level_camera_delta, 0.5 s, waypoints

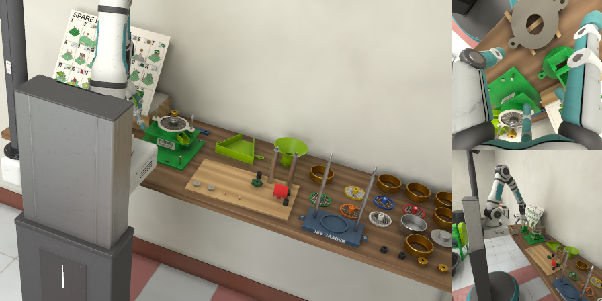R -238 988 1707, 0 100 1, 36 -1 93, 119, tips 0 -68 146, 109 -35 133, 40 54 147, -40 55 147, -111 -36 131. Base. Camera 1119, 7 53 84, 99 -13 0

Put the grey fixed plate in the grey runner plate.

R410546468499500501501t500499500i504498496m500500500r500500500l498500499 B500500500
